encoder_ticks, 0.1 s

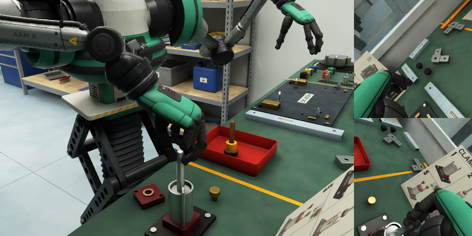R joints 118 66 -117 123 88 -45 13, 436 -143 168, 0 0 -100, 70 71 0, 4, tips 15 35 124, 24 53 126, 6 56 125, -10 43 56, -22 42 51. L joints -14 52 60 130 74 -103 6, 315 447 258, 1 0 -100, -100 0 -1, 96, tips 15 12 123, 21 -106 124, 4 -106 125, -12 -107 122, -28 -104 102. Torso joints 319. Base. Camera 777 -443 435, -69 60 -40, 66 75 -2
3389,2797,721,3451,3055,1538,2196,4,15,35,124,24,53,126,6,56,125,-10,43,56,-22,42,51,1885,2642,2736,3530,2886,878,2115,96,15,12,123,21,-106,124,4,-106,125,-12,-107,122,-28,-104,102,319,0,0,2048

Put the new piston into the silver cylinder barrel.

3366,2794,712,3450,3026,1558,2206,0,16,46,120,22,47,124,5,49,122,-10,43,56,-21,41,52,1885,2642,2736,3530,2886,878,2115,96,15,12,123,21,-106,124,4,-106,125,-12,-107,122,-28,-104,102,319,0,0,2048
